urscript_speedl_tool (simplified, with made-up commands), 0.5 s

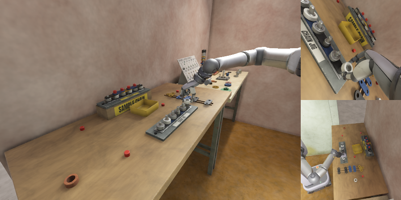R 180 283 669, 0 100 0, -91 0 41, 18, tips 12 18 104, 13 59 105, 6 38 53, -9 36 47. Base. Camera 340, -2 38 93, 100 6 0

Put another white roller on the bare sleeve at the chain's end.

speedl(in_tool([-0.002, -0.001, 0.021, 0.00, 0.00, 0.00]), a=5)
rq_move(246)
set_thumb([0.000, 0.000, 0.000])
set_index([0.000, 0.000, 0.000])
set_middle([0.000, 0.000, 0.000])
set_ring([0.000, 0.000, 0.000])
set_base([0.000, 0.000, 0.000])
